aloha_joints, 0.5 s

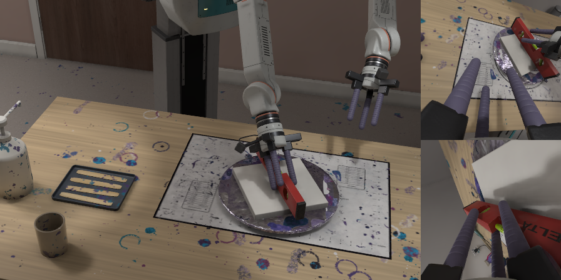R joints 119 -20 -19 84 -4 10 -87, 847 -263 74, 74 -20 -65, -67 -34 -66, 46. L joints 96 31 74 75 105 35 0, 824 20 159, 46 -61 -64, -50 -78 38, 58. Torso joints 704. Camera 1768 -1075 1063, -69 44 -58, 53 85 2
[1.674, 0.540, 1.297, 1.311, 1.832, 0.614, 0.006, 0.50, 2.071, -0.350, -0.325, 1.473, -0.068, 0.178, -1.514, 0.39, 0.704]

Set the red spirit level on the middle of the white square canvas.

[1.674, 0.541, 1.297, 1.312, 1.831, 0.614, 0.007, 0.50, 2.089, -0.342, -0.309, 1.486, -0.050, 0.171, -1.543, 0.42, 0.704]
